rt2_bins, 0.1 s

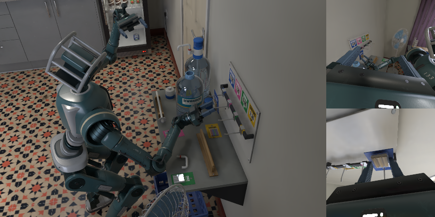R 627 -250 204, 78 -35 52, 40 91 2, 46. L 397 154 520, 5 -100 -7, -98 -4 -22, 110. Base. Camera -92 -1290 1264, 30 70 -65, 90 -43 -5

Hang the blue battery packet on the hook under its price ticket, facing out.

0 128 128 128 128 128 128 113 128 128 128 128 128 128 0 128 128 128
